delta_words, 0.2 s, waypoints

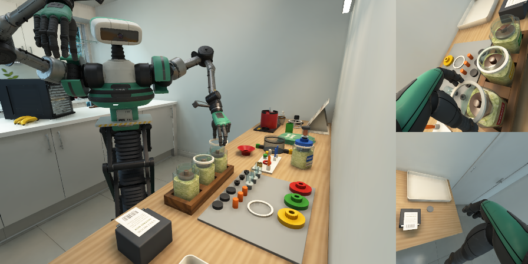R -343 -56 572, 0 100 0, 29 0 -96, 96, tips 15 -12 123, 21 106 124, 4 106 125, -13 107 122, -28 104 102. L 97 304 928, 3 100 -1, -28 2 96, 86, tips 15 5 125, 24 -95 126, 7 -96 125, -10 -43 55, -22 -42 51. Base. Camera 491, 0 27 96, 100 1 0

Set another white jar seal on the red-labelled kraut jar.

R right 0 L left 5 down 1 away 2 cw 1 close 15t501487503i500508501m500507500r500500500l500500500 B500500500
